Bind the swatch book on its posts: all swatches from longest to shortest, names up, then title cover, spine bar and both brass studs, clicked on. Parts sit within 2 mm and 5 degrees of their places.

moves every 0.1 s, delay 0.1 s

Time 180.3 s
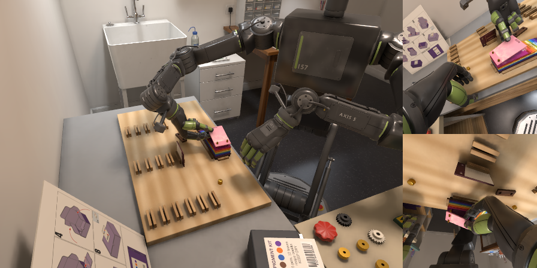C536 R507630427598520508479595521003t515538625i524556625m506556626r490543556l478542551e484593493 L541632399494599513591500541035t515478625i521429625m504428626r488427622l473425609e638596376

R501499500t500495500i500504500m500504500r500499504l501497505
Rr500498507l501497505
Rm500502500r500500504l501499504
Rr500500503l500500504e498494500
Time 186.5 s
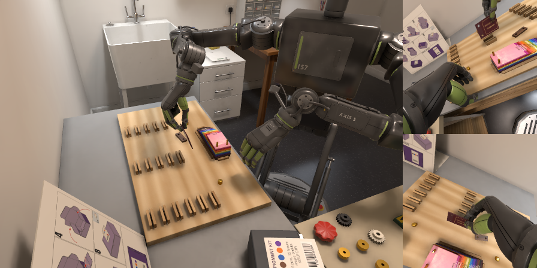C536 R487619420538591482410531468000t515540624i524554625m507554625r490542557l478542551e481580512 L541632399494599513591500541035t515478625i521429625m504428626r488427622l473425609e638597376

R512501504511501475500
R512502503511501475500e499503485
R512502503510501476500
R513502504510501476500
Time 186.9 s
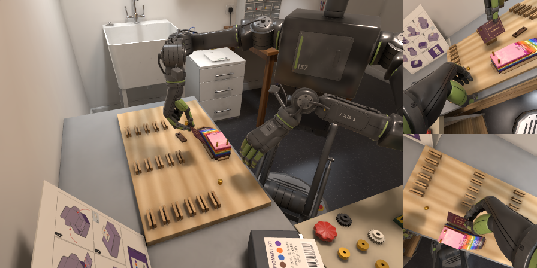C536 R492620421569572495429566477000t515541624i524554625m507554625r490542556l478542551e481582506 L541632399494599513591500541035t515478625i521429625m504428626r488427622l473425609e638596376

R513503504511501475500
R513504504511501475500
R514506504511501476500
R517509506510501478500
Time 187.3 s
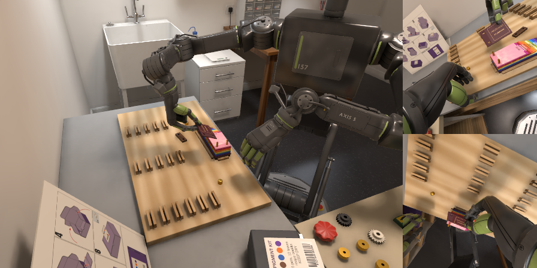C536 R499621423590543503458590491000t515541624i524554625m507554625r490542556l478542551e482586499 L541632399494599513591500541035t515478625i521429625m504428626r488427622l473425609e638596376

R520514507509501480500
R519516507507501484500
R516513505505500489500
R510508503503500494500
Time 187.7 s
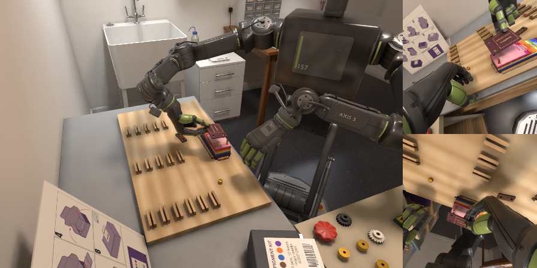C536 R506626426599516505484599503000t515541624i524554625m507554625r490542556l478542551e483592498 L541632399494599513591500541035t515478625i521429625m504428626r488427622l473425609e638596376

R505503502
hold
hold
hold
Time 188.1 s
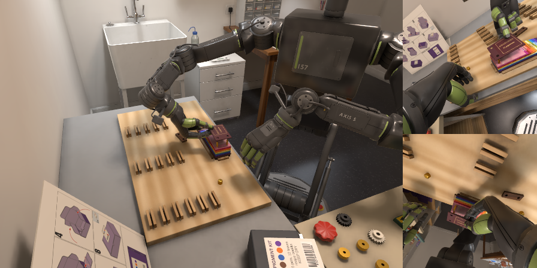C536 R508627426599513506487599504000t515541624i524554625m507554625r490542556l478542551e484592498 L541632399494599513591500541035t515478625i521429625m504428626r488427622l473425609e638596376

R501501500503500503500i499494498m499493496r500501499
R501503500506500505500
R502504500507499505500
R502503500508499504500
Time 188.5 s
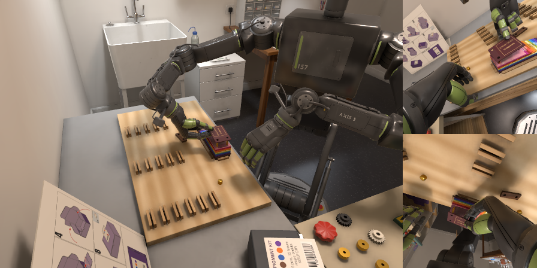C536 R508629426598517507482598511000t515541624i524554625m506554625r490543556l478542551e484592496 L541632399494599513591500541035t515478625i521429625m504428626r488427622l473425609e638596376

R501501499509500505500
R501499499509500505500
R502498499505499503500
R502499501502499501500
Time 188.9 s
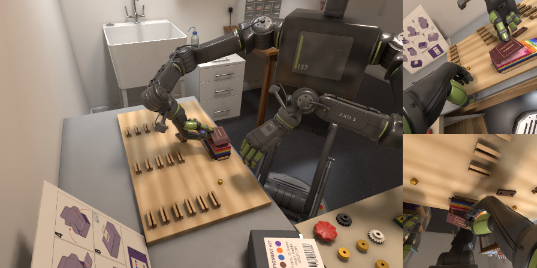C536 R508630426597522510476595522000t515541624i524554625m506554625r490543556l478542551e484592491 L541632399494599513591500541035t515478625i521429625m504428626r488427622l473425609e638596376

R501499501
hold
Rt501510497i499495498m499494497
Rt500503499i500498499m500498499
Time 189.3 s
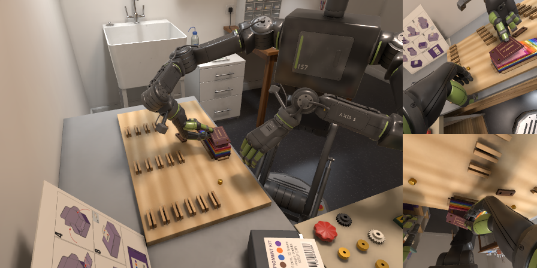C536 R508630426597522510476595522000t515541624i524554625m506554625r490543556l478542551e484592491 L541632399494599513591500541035t515478625i521429625m504428626r488427622l473425609e638596376

Rt500499500i500501500m500501500
Rt500497500i500504500m500503500
Rt500495500i500505500m500505500
Rt500494500i500506500m500506500r500498504l501498502
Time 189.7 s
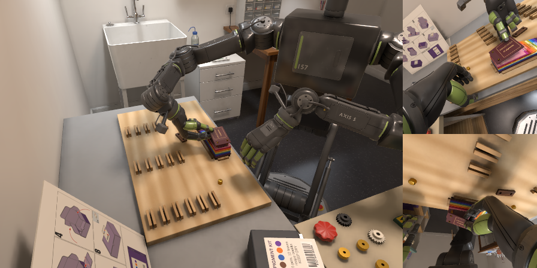C536 R508630426597522510476595522005t515537624i524557625m506557625r490543556l478542551e484592491 L541632399494599513591500541035t515478625i521429625m504428626r488427622l473425609e638596376

Rm500504500r500499504l501497503
Rr500498507l500499504
Rl500499503
Rr500500504
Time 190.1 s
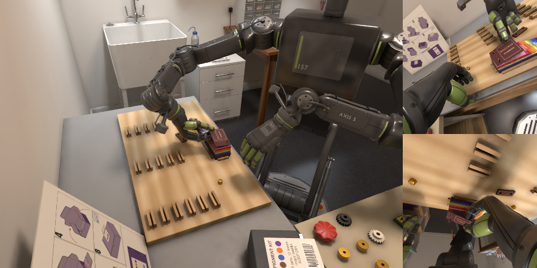C536 R508630426597522510476595522013t515533624i524561625m506560625r490541562l478540555e484592491 L541632399494599513591500541035t515478625i521429625m504428626r488427622l473425609e638596376

R501499501r500500502l500500502
R500499502r500500502l500500502
R498499503500500501500r500500502
R494498507499500503500r500500502l501500502
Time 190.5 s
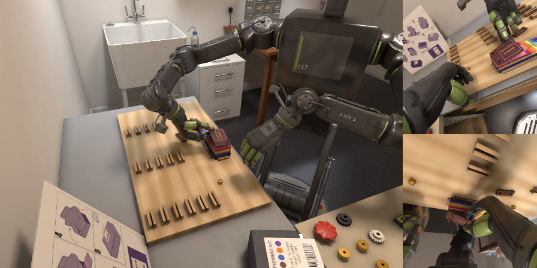C536 R507630427597522510476594522013t515533624i524561625m506561625r490541565l478539557e484592492 L541632399494599513591500541035t515478625i521429625m504428626r488427622l473425609e638596376

R490497510498500505500
R486494511496501509500l501500502
R484491509495500514500i499499500l500500501
R485485506493500519500
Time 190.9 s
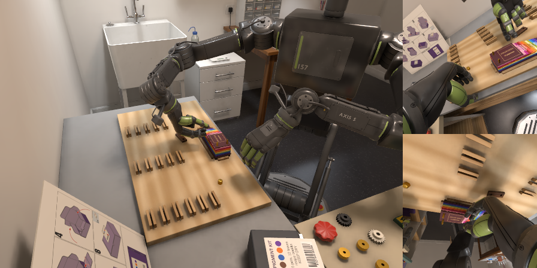C536 R501629431593535508464591518013t515533624i524561625m506561625r490541566l479539559e482588498 L541632399494599513591500541035t515478625i521429625m504428626r488427622l473425609e638596376

R488480502492500522500
R491477500491498523500
R494478499491495522500
R495481499491489518500
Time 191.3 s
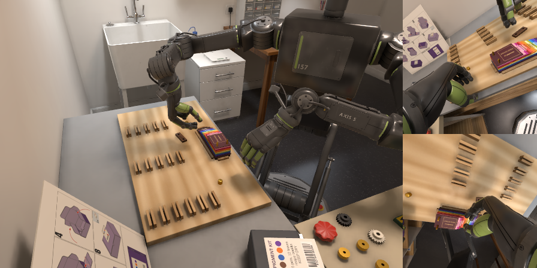C536 R495621431576564504435576505013t515533624i523560625m506561625r490541566l479539559e481582504 L541632399494599513591500541035t515478625i521429625m504428626r488427622l473425609e638596376

R496485499493483515500
R498489500494479512500
R499491500494477511500e499493501
R499491500494477511500
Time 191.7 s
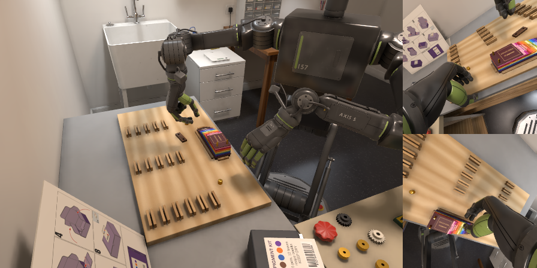C536 R493617431559579517425561477013t515533624i523560625m506561625r490541566l479539559e480579505 L541632399494599513591500541035t515478625i521429625m504428626r488427622l473425609e638597376

R499490500494477511500
R499491500495478511500
R499492501495480510500
R500494501496485507500
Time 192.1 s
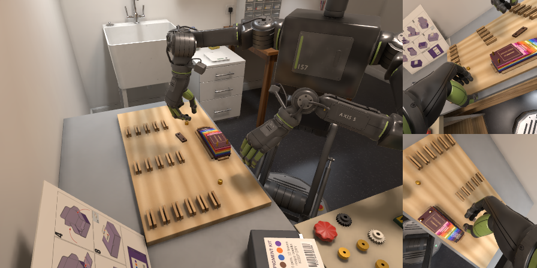C536 R491614431538589526428546448013t515533624i523560625m506561625r490541566l479539559e480577506 L541632399494599513591500541035t515478625i521429625m504428626r488427622l473425609e638597376

R501496501497490505500
R501497501
hold
R501499500500500500500
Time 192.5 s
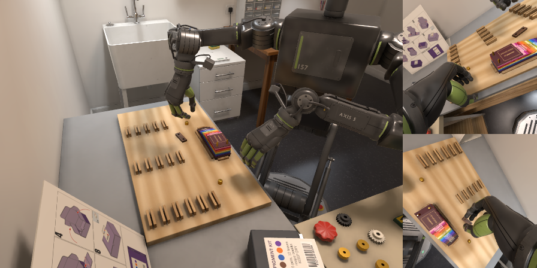C536 R490613431532591527431541441013t515533624i523560625m506561625r490541566l479539559e480577507 L541632399494599513591500541035t515478625i521429625m504428626r488427622l473425609e638597376

hold
Ri500501500
Rt500495501i500507502m500497498
Rt500482503i499522503m499486486
Rt500467501i497535501m499482468
Rt500463498i493536497m499488459
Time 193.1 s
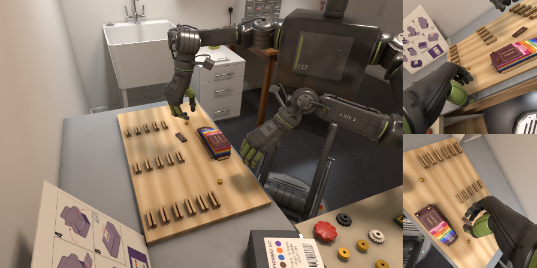C536 R490613431532591527431541441026t515522627i523575628m506551616r490541566l479539559e480577507 L541632399494599513591500541035t515478625i521429625m504428626r488427622l473425609e638597376

Rt500472496i493524495m501498467
Rm501501482
Rm501500493
Rm500499497
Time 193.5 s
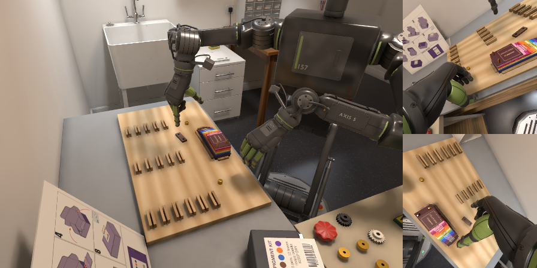C536 R490613431532591527431541441071t515489623i516605624m506544576r490541566l479539559e480577507 L541632399494599513591500541035t515478625i521429625m504428626r488427622l473425609e638597376

R502499501t500509501i499494502
R505501502500501503500t500516501i499488501m500500499
R508505503501503506500
R513511505502505511500t500504500i500489500
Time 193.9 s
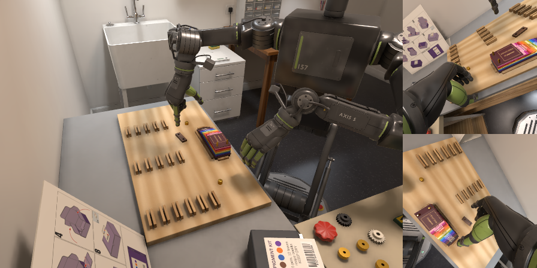C536 R491614432529592527429540442055t515500625i515596626m506543574r490541566l479539559e480577507 L541632399494599513591500541035t515478625i521429625m504428626r488427622l473425609e638597376

R518517507502507516500t500502500i500495500
R522521508503509520500t500505500i500495501r500500499
R524522509503510521500t500511500i500493501m500500498r500500497l500500498e501509474
R522519508502509518500t500502500i500497500m500500499r500499500l501500500e501504473
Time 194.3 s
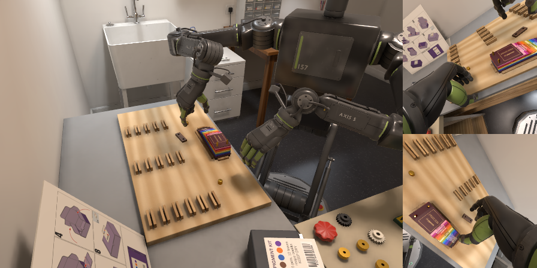C536 R498622435510596528415523452045t515506624i515589626m506544574r490541566l479539559e481581500 L541632399494599513591500541035t515478625i521429625m504428626r488427622l473425609e638596376

R519516506501507515500t500497500i500502499m500500501l500500501e501496472
R519516507502505512500i500504499m500500501e500486471
R519516508502504510500m500500501e501480469
R517514507501504507500e502481472
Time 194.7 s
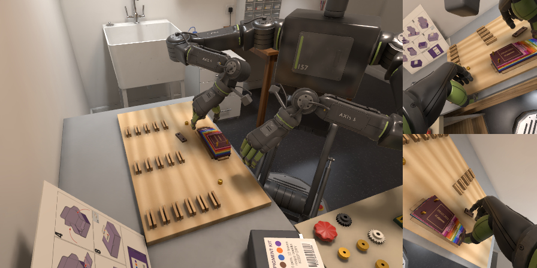C536 R506630438492595530408504461046t515505624i515589625m506544574r490540566l478539560e481576488 L541632399494599513591500541035t515478625i521429625m504428626r488427622l473425609e638597376

R513509506501503504500e502490481
R508505504e502497490
Re501498496
R502500501500500500500
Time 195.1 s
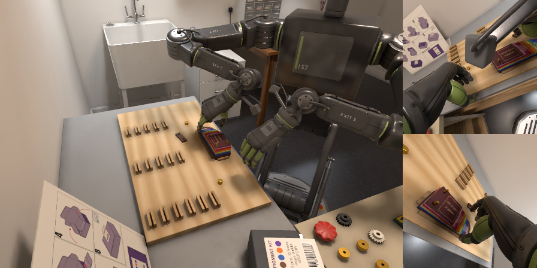C536 R510634440488594531407500464046t515505624i515589625m506543574r490540566l478539560e482573482 L541632399494599513591500541035t515478625i521429625m504428626r488427622l473425609e638596376

hold
hold
R501502500
R501506500e501499497
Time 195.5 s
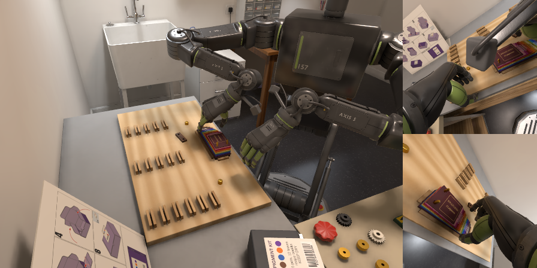C536 R510635440488594531407500464046t515505624i515589625m506543574r490540566l478539560e482573482 L541632399494599513591500541035t515478625i521429625m504428626r488427622l473425609e638596376

R501509500500499501500e501497495
R501510500e501498495
R501510500e502500495
R500507500e501499497
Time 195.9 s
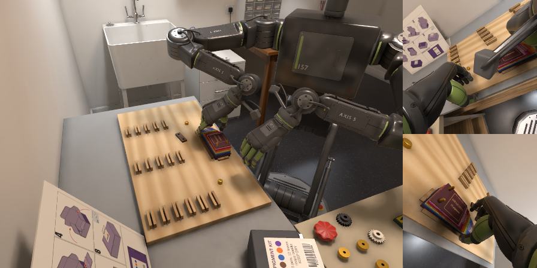C536 R510639439487594531407499463046t515505624i515589625m506543574r490540566l478539560e482573480 L541632399494599513591500541035t515478625i521429625m504428626r488427622l473425609e638596376

R501503500e502498496
R501500500
hold
hold
Rt500505500i500494500
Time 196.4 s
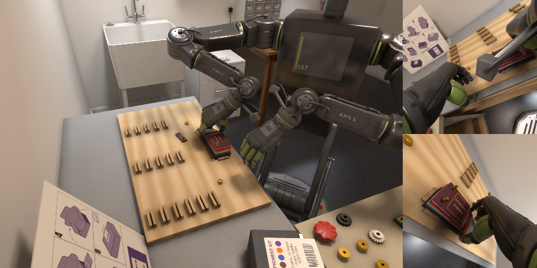C536 R509640439487594530407499463046t515505624i515589625m506543574r490540566l478539560e482572480 L541632399494599513591500541035t515478625i521429625m504428626r488427622l473425609e638597376

hold
Ri500494500
Rt500504500
Ri500496500l501500499
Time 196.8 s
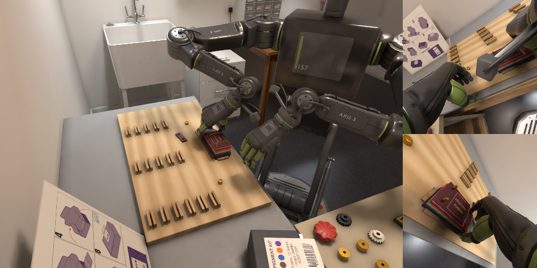C536 R509640439487594530407499463038t515509624i515582625m506543574r490540566l478539560e483572480 L541632399494599513591500541035t515478625i521429625m504428626r488427622l473425609e638597376

Rt501507500i501492500m500500497r500501498l501500498
Rt501511499i501488499r500500497l501500497
Rt500501500i500502500m500500501r500501500l500500501
Rm500500502r500500502
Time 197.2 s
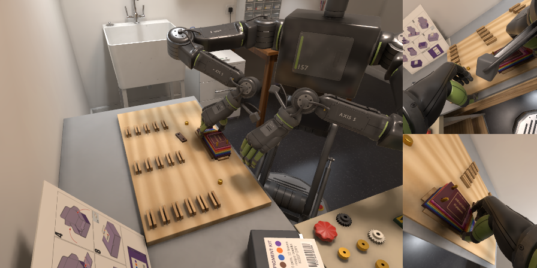C536 R509640439487594531407499463034t515512624i515579625m506543572r490540564l479539558e483572480 L541632399494599513591500541035t515478625i521429625m504428626r488427622l473425609e638597376

Ri500503500r500500502l500500502
Ri500502500
Ri500500501
Ri500499500
Rt501501500i500499500
hold
Rt501496500i500505500
Rt501495500e501495497
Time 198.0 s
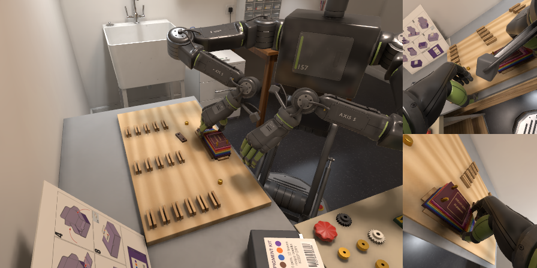C536 R509640439487594531407499463036t515512624i515582625m506544574r490540566l479539560e483572480 L541632399494599513591500541035t515478625i521429625m504428626r488427622l473425609e638597376

Rt500495500
Rt499498500i500501500
hold
R501498500e500497499
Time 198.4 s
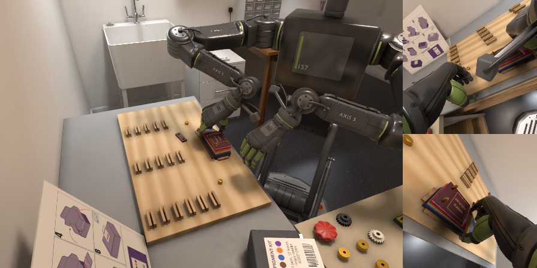C536 R509641439487594531407499463043t515507624i515586625m506544574r490540566l479539560e483571479 L541632399494599513591500541035t515478625i521429625m504428626r488427622l473425609e638596376

R501493500e500489497
R501485500e501481498 Le500500500
R497478501497501498500e499478510
R490474501493501495500
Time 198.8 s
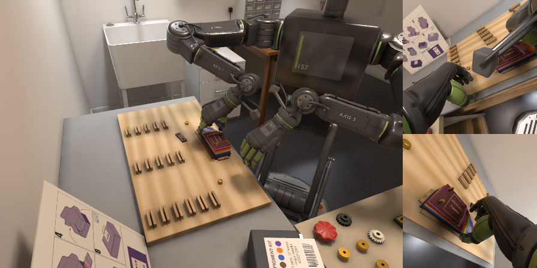C536 R509635439488595529407499463043t515507624i515586625m506544574r490540566l479539560e482564480 L541633399494599513591500541035t515478625i521429625m504428626r488427622l473425609e638597376

R480472501489501492500
R473472501484501488500
R472475500483500489500
R478481500487500492500
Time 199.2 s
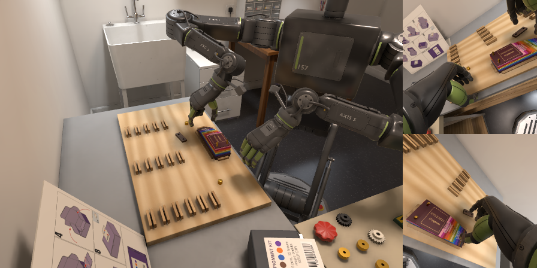C536 R499624439503600509407506464043t515507624i515586625m506544574r490540566l479539560e480562508 L541632399494599513591500541035t515478625i521429625m504428626r488427622l473425609e638597376

R488488499492500495500
R496494499
R500498500
hold
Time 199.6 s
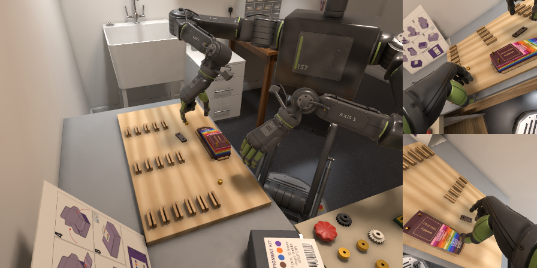C536 R495621438507600502407508463043t515507624i515586625m506544574r490540566l479539560e481563515 L541632399494599513591500541035t515478625i521429625m504428626r488427622l473425609e638597376

hold
hold
hold
R502500500
hold
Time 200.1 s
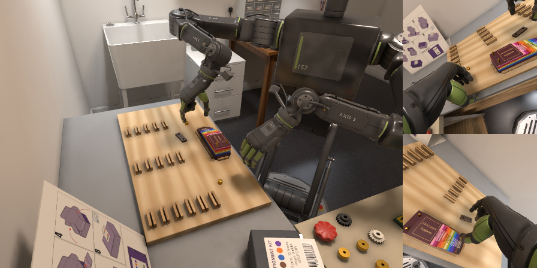C536 R495621438507600502407507463043t515507624i515586625m506544574r490540566l479539560e481563515 L541632399494599513591500541035t515478625i521429625m504428626r488427622l473425609e638597376

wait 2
Ri500501500
Rt500496500i500506500
Rt500489500i500513500
Rt500484499i500516499
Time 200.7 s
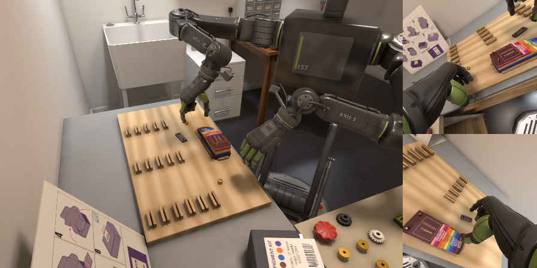C536 R495622438507600502407507463051t515503625i515593626m506544574r490540566l479539560e481563515 L541632399494599513591500541035t515478625i521429625m504428626r488427622l473425609e638597376

Rt500485498i500513498
hold
hold
hold
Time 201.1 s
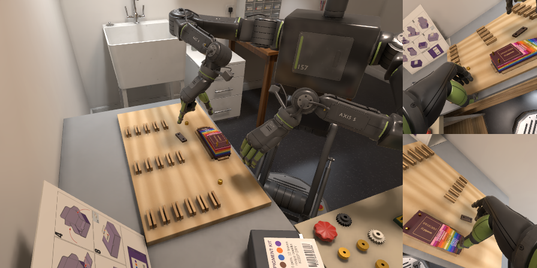C536 R495622438507600502407507463071t515488623i515605624m506544574r490540566l479539560e481563515 L541632399494599513591500541035t515478625i521429625m504428626r488427622l473425609e638597376

hold
Rt501500500
Rt500502501i500499501
R501500501t500516501i500488501
R500501501t500517499
R499504502499498501500i500486496
R497506502499497501500t500508492i500487487
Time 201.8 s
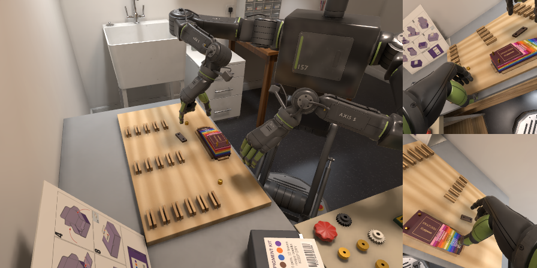C536 R495622438507600502407507463050t515503623i515593625m506544574r490540566l479539560e481564516 L541632399494599513591500541035t515478625i521429625m504428626r488427622l473425609e638597376

R495509503499496501500t501511486i501486483
R493512503499496502500t501510486i501489487
R492516504499495502500t502511490i502490495
R490517504498494502500i500499499
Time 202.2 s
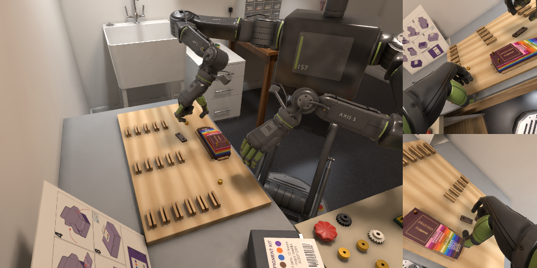C536 R492628439505600501410505457029t516515609i516576608m506544574r490540566l479539560e482566521 L541632399494599513591500541035t515478625i521429625m504428626r488427622l473425609e638597376

R490518505498494503500t500505498i500497499m500500499r500500499l500500499
R490517505498495503500t500503500i501496500m500500501r499500500l500500499
R490516504499495502500t500502500i501495500l501500500
R490514504499496502500m500500501l500500501
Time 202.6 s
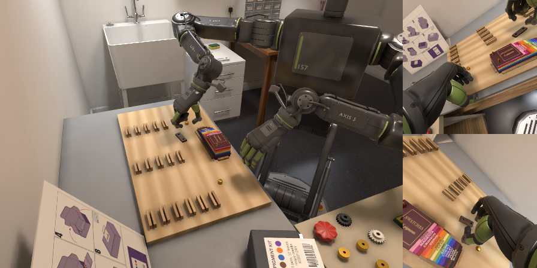C536 R487636441501600499414501450020t517522607i517571608m506543574r490540566l479539559e484569526 L541632399494599513591500541035t515478625i521429625m504428626r488427622l473425609e638597376

R492511504499497501500t500503500
R493509504499498501500t500501499i500498499m500500499l500500499
R494507503t500503499i500495499m500500497r501501498l500500498
R496504502t500500499i500499500m500500499r501500500l501500500
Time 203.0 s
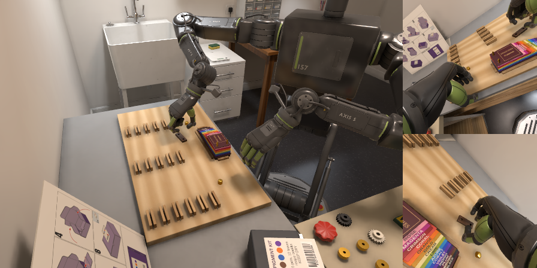C536 R483641442500600499416499446016t517524606i517568607m506544574r490540566l478539559e485570528 L541632399494599513591500541035t515478625i521429625m504428626r488427622l473425609e638597376

R498502501t500503499i500497499m500500499r500500499l501500499
R499501501t500500501i499502501m500500502r500500501l500500501
hold
Rl500500501
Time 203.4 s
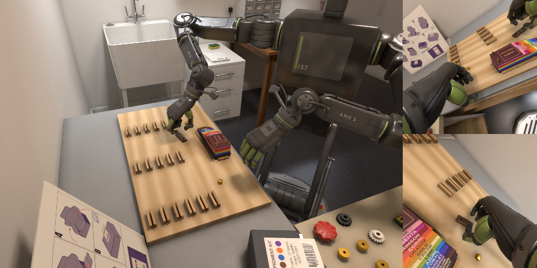C536 R481642443500600498416499446014t517526606i517567607m506543574r490540566l479539559e485570529 L541632399494599513591500541035t515478625i521429625m504428626r488427622l473425609e638597376

R501499500i500501500
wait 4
R501498500
hold
hold
hold
R501502501500499500500
R501507501
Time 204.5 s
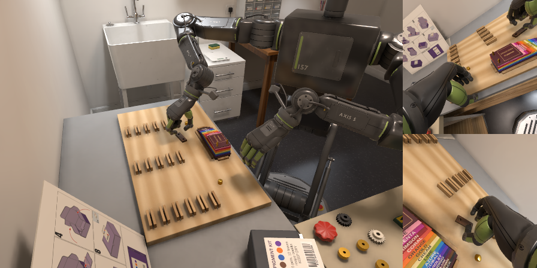C536 R481642443500600498416499446015t517526607i517568608m506543574r490540566l479539560e485570529 L541632399494599513591500541035t515478625i521429625m504428626r488427622l473425609e638597376

R501512501500499501500
R501513501
R501511501
R501507501
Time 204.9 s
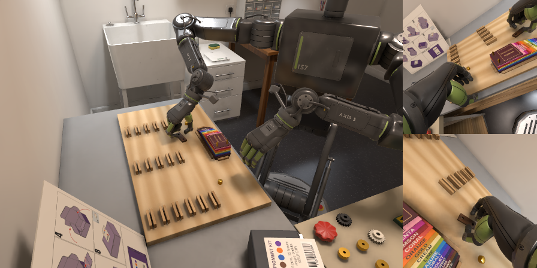C536 R481648443499600499417498445015t517526607i517568608m506543574r490540566l479539560e484571527 L541632399494599513591500541035t515478625i521429625m504428626r488427622l473425609e638597376

hold
R501500500
hold
hold
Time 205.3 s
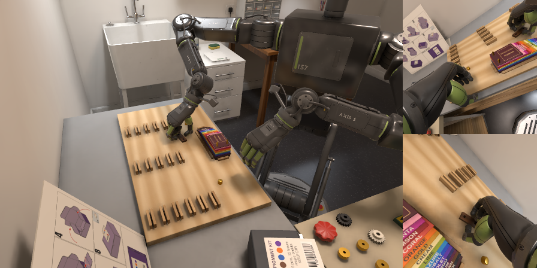C536 R481650443499600498417498445015t517526607i517568608m506543574r490540566l479539560e484571526 L541632399494599513591500541035t515478625i521429625m504428626r488427622l473425609e638597376

Rt501505500i501495500
hold
Ri501495500
Ri500495500
Rt500501500i500495500
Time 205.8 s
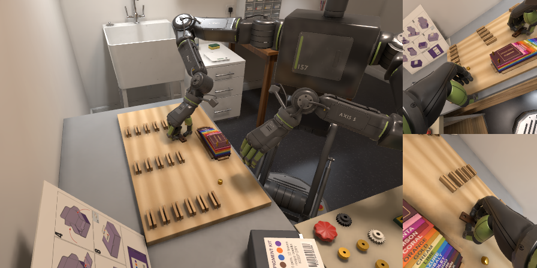C536 R481650443499600498417498445008t518530607i518563608m506543574r490540566l479539560e484571526 L541632399494599513591500541035t515478625i521429625m504428626r488427622l473425609e638597376

Rt500498499i500499499
Rt500501498i501498498m500500498r500500499l500500499
Rt500504497i501496497m500500497r500500497l501500497
Rt500505498m500500497
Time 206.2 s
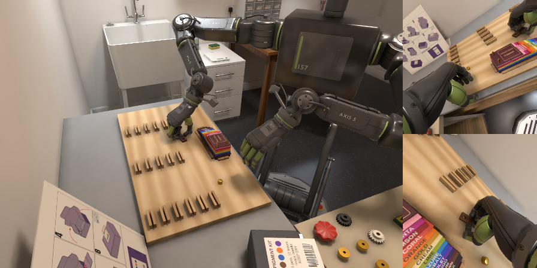C536 R481650443499600498417498445008t518529606i518562607m506543573r490540566l479539559e484571526 L541632399494599513591500541035t515478625i521429625m504428626r488427622l473425609e638597376

Rt500505498i500494498m500500497r500500497
Ri501493498m500500497r500500497l501500497
Rt500505498m500500497
Rm500500497r500500497
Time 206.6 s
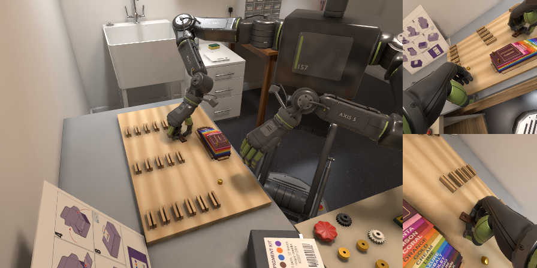C536 R481650443499600498417498445007t518531606i518562608m506544569r490540562l479539555e484571526 L541632399494599513591500541035t515478625i521429625m504428626r488427622l473425609e638597376

Rm500500497r500500497l500500498
R502497500
R502492500m500500497r500501497l500501498
R502484500500499500500
